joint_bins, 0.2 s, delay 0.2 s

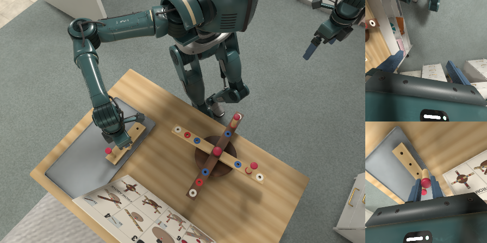R joints 78 112 -81 101 -86 86 -101, 247 -599 156, 1 -1 -100, 100 1 1, 23. L joints 110 36 -84 106 -69 102 -107, 398 124 312, 0 0 -100, 0 100 0, 110. Torso joints 381. Base. Camera 606 -571 965, -34 21 -91, 56 83 -2

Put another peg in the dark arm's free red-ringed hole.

127 102 138 121 124 137 143 36 128 128 128 128 128 128 128 255 128 128 128 128
